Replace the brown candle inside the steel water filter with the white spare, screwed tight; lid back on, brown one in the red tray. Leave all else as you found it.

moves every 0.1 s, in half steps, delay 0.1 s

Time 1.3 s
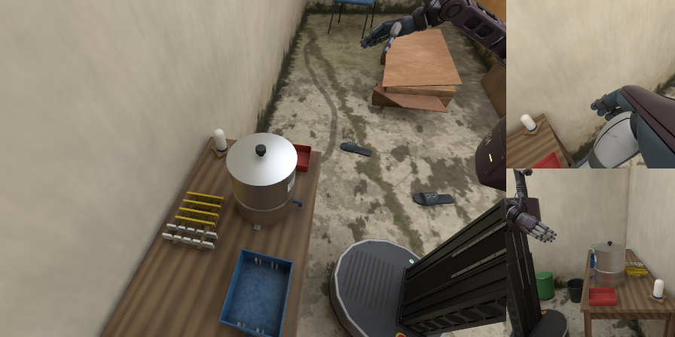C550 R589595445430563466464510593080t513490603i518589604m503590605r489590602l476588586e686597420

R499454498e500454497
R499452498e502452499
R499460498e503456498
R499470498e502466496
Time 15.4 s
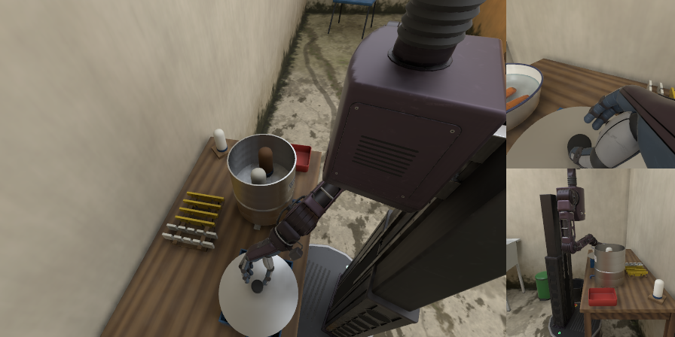C550 R487665292490579440401499515039t514515605i518567606m503567605r490561602l477565592e560635365

R497408568507450499500r500509499e407452628
R499406567507450499500l501502499e410436620
R499406567506448500500l500501500
R500408568506450500500r500501500
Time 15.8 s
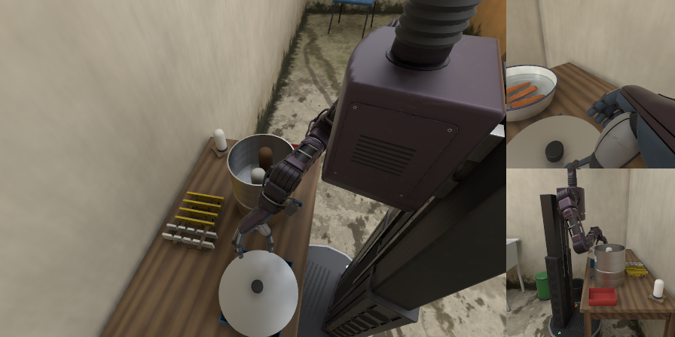C550 R487648305509582444401499484061t513502604i518577606m503576605r490576602l477578590e543627389

R501414575510454502500
R504424586512460505500
R509444594516470507500
R513462602519480510500
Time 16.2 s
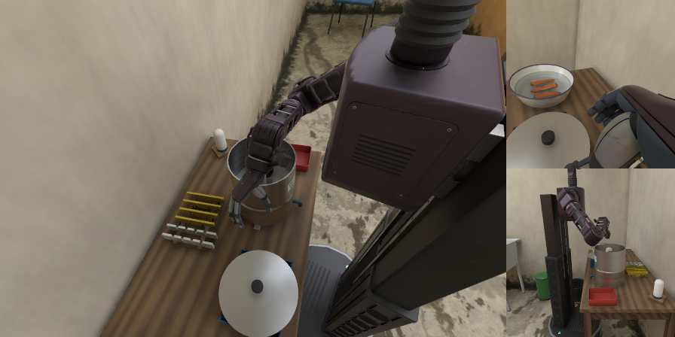C550 R488632320523586454411500454062t513502604i518577606m503576605r490577602l477578591e532609408

R514484606523490512500
R516498609524496513500
R519508609526502515500
R518512608526504515500
